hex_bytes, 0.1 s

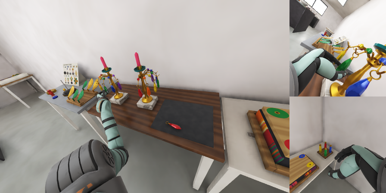R 473 31 -224, 12 82 55, 98 0 -22, 36, tips 12 15 105, 18 63 106, 4 64 106. L -374 339 626, 22 7 97, 98 -3 -22, 10, tips 14 -23 104, 14 -53 105, 6 -38 52. Base. Head 52 27. Camera 511, -12 58 81, 98 20 0

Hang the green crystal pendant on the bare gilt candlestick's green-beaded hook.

8008008008008008008CE800800800800800800800800800800800800800800800FFF800800800800800800800800800800800800800800
